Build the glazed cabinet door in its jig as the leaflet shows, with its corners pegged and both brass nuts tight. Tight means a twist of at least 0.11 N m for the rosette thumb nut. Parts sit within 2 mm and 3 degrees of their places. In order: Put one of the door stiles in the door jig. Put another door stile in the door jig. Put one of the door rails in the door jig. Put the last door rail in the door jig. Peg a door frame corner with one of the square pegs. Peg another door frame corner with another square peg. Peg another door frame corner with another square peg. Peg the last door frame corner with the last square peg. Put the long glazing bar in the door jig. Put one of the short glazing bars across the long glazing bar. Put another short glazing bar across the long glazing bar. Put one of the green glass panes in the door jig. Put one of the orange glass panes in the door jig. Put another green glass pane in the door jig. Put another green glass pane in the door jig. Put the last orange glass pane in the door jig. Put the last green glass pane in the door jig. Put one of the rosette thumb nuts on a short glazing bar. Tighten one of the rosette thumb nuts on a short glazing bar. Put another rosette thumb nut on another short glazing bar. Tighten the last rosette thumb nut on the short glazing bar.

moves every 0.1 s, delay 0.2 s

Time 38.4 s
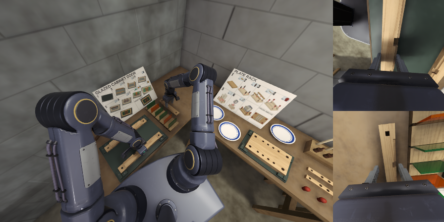C554 R505687401500600500427500432056e538576351 L459690305502600502430500571040e443555290

L498501496500500501500
L499502496499499502500
L501504496498499501500
L502504497
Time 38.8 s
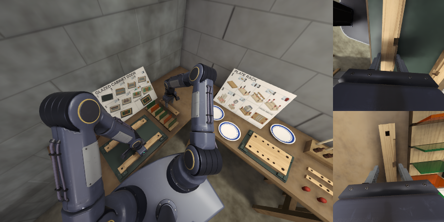C554 R505687401500600500427500432056e538576351 L458690305501600502430499571040e444556290

hold
hold
hold
R496509498500499500500
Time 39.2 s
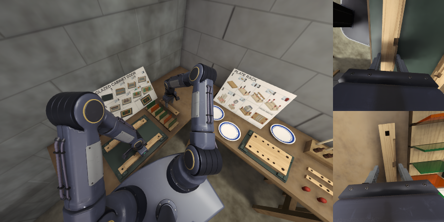C554 R505687401500600500427500432056e538576351 L459691304500600500429500571040e445557291

R494519497
R495522498
R498517499
R499510498
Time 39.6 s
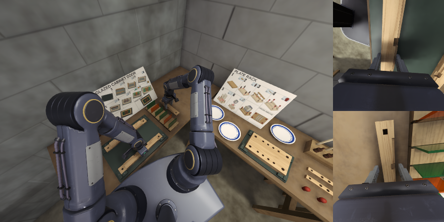C554 R504694401500600500428500431056e536581353 L459691304500600500429500571040e445557291

hold
hold
R500499499501499500475 L501501498500500500510
hold
R500499499500500500500
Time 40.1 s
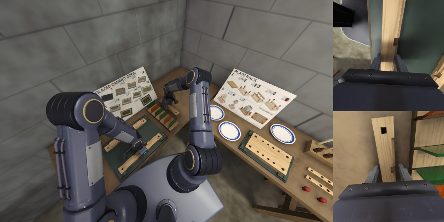C554 R504696401500600500428500431056e536582354 L459691304500600500429500571040e445557291

hold
hold
hold
hold
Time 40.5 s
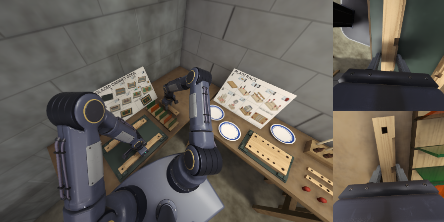C554 R504696401499600501428500431040e536582354 L459692304500600500429500571050e445557291

hold
R499495499 L499495499
R499489499 L499490499
R499478498 L499487499
R499468495 L498486499500500500518
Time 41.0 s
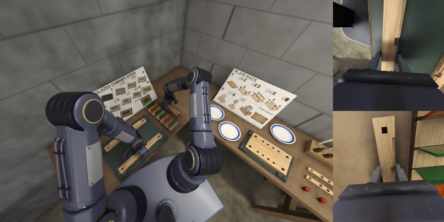C554 R504694401500600500428500431040e536581353 L459690304500600500429500571050e444556290

R497456488e508471485 L491485503
R494449480 L481486508
R490453467 L465488516
R485464455500499500500 L453491524501499500500
